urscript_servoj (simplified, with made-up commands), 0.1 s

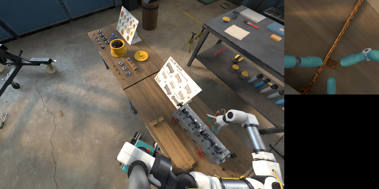R joints 97 71 -103 86 -89 79 -57, 533 -435 36, 1 0 -100, -30 -95 0, 34, tips 0 -24 168, 20 12 167, -20 12 168. Torso joints 305. Base. Camera 93 18 1009, 39 21 -90, 46 -89 -1
servoj([1.6881, 1.2309, -1.7908, 1.5058, -1.5577, 1.3850, -0.9888])
rq_move(205)
set_thumb([0.000, -0.024, 0.168])
set_index([0.020, 0.012, 0.167])
set_middle([-0.020, 0.012, 0.168])
set_torso([0.305])
set_base([0.000, 0.000, 0.0000])

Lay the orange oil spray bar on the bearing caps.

servoj([1.6707, 1.2578, -1.7942, 1.5622, -1.5700, 1.3716, -0.9577])
set_middle([-0.021, 0.012, 0.168])
set_base([0.000, 0.000, -0.0005])
